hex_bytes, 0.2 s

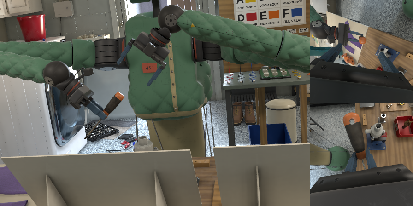R -222 393 1351, 66 75 -9, -3 -9 -100, 26. L -95 256 1344, -66 75 9, 74 67 -11, 110. Camera 584, -3 27 96, 99 12 0

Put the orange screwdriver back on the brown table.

7268B98238786AD530E5B80280578B8008007FF00B
